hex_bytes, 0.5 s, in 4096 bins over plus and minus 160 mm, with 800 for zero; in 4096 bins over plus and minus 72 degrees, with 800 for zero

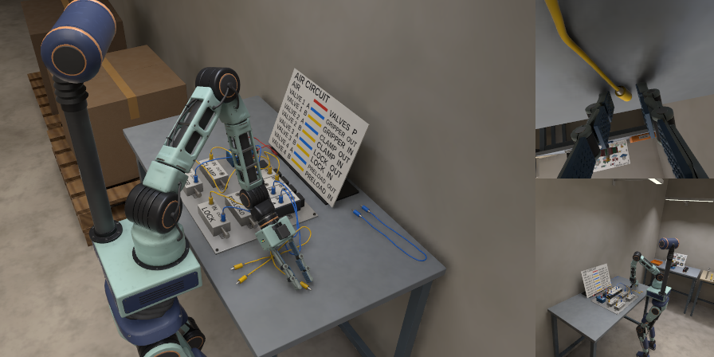R 107 1146 1013, 50 64 -59, 76 0 65, 33. Base. Camera 1161, 0 61 79, 100 -1 0

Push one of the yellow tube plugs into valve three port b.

8077FB803809804800E6E800800800
